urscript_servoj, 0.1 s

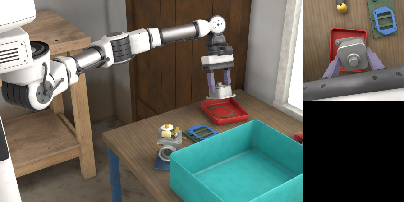R joints -30 88 83 44 75 95 72, 901 21 101, -11 -35 -93, -99 -2 13, 59. Torso joints 615. Base. Camera 25 -997 758, 44 76 -47, 86 -52 -3
servoj([-0.5286, 1.5398, 1.4427, 0.7736, 1.3032, 1.6596, 1.2615])
rq_move(117)
set_torso([0.615])
set_base([0.000, 0.000, 0.0000])

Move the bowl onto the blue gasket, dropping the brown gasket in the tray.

servoj([-0.6235, 1.5461, 1.4628, 1.0103, 1.3294, 1.6262, 1.1303])
rq_move(140)
set_base([0.000, 0.000, 0.0003])
